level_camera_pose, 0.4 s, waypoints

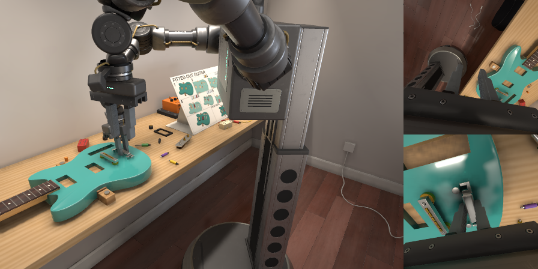R -291 499 895, 10 99 -7, 61 0 80, 17. L -172 251 540, 0 100 0, -94 0 34, 31. Base. Camera 560, 1 43 90, 100 -3 0
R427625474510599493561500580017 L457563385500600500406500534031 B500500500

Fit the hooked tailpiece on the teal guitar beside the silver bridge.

R425625471509599493561500580009
